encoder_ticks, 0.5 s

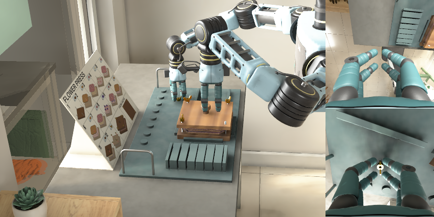R joints 83 52 -103 72 -88 71 97, 540 -363 30, 0 0 -100, -22 97 0, 11, tips 19 -13 131, 19 13 131, -19 14 131, -19 -13 131. L joints 116 66 -88 115 -69 107 -37, 392 260 316, 0 0 -100, 0 -100 0, 8, tips 19 12 131, 19 -12 131, -19 -12 131, -19 12 131. Torso joints 688. Base. Camera 365 1614 1028, 11 -88 -47, -99 -9 -5
2997,2642,874,2870,1044,2859,3154,11,19,-13,131,19,13,131,-19,14,131,-19,-13,131,3362,2795,1042,3361,1260,3271,1629,8,19,12,131,19,-12,131,-19,-12,131,-19,12,131,688,0,0,2048

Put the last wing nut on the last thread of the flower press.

2996,2642,874,2870,1044,2857,3154,1,19,-5,131,19,5,131,-19,7,131,-19,-7,131,3362,2795,1042,3361,1260,3271,1629,8,19,12,131,19,-12,131,-19,-12,131,-19,12,131,688,0,0,2048
